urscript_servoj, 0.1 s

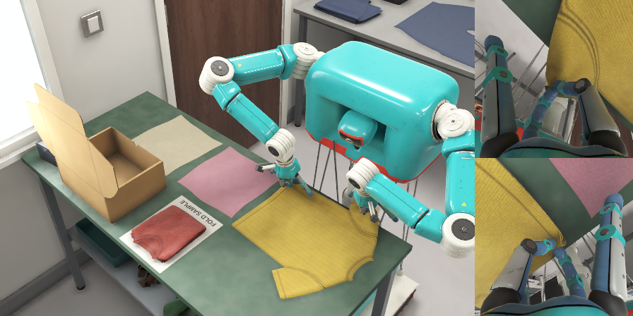R joints 94 43 -103 124 -79 61 90, 268 -127 40, -29 0 -96, -96 0 29, 0, tips 0 -6 122, 83 0 119, 0 7 123, -83 0 119. L joints 57 44 -62 132 -83 97 98, 213 145 73, -43 -1 -90, 90 0 -43, 0, tips 0 7 120, 83 0 119, 0 -1 117, -76 0 122. Torso joints 412. Base. Camera 1312 677 1257, -54 -54 -64, -69 72 -3
servoj([1.6356, 0.7571, -1.7961, 2.1603, -1.3838, 1.0632, 1.5727]) # right
rq_move(255) # right
set_thumb([0.000, -0.006, 0.122]) # right
set_index([0.083, 0.000, 0.119]) # right
set_middle([0.000, 0.007, 0.123]) # right
set_ring([-0.083, 0.000, 0.119]) # right
servoj([1.0033, 0.7613, -1.0816, 2.2973, -1.4546, 1.6997, 1.7047]) # left
rq_move(255) # left
set_thumb([0.000, 0.007, 0.120]) # left
set_index([0.083, 0.000, 0.119]) # left
set_middle([0.000, -0.001, 0.117]) # left
set_ring([-0.076, 0.000, 0.122]) # left
set_torso([0.412])
set_base([0.000, 0.000, 0.0000])

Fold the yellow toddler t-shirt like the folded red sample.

servoj([1.6203, 0.7621, -1.7835, 2.1268, -1.3289, 1.0814, 1.5128]) # right
set_thumb([0.000, 0.025, 0.096]) # right
set_index([0.084, 0.000, 0.118]) # right
set_middle([0.000, -0.032, 0.080]) # right
set_ring([-0.084, 0.000, 0.118]) # right
servoj([1.0356, 0.7651, -1.0573, 2.2392, -1.3927, 1.7127, 1.6602]) # left
set_thumb([0.000, -0.017, 0.100]) # left
set_index([0.085, 0.000, 0.117]) # left
set_middle([0.000, 0.027, 0.088]) # left
